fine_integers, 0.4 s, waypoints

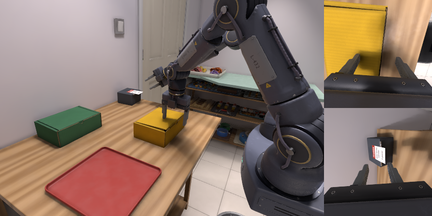R 777 -261 925, 83 8 -56, -55 -9 -83, 46. L 479 4 871, 6 -12 -99, -100 0 -6, 88. Base. Camera 190 683 1226, 43 -82 -38, -88 -48 4
77678,-26109,92518,-17305,15065,-8404,4600,47910,395,87109,21814,-21901,1999,8818,0,0,0

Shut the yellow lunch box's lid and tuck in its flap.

80639,-25855,89812,-17019,15379,-8172,4600,48132,619,87506,21783,-21864,1996,4824,18,0,0
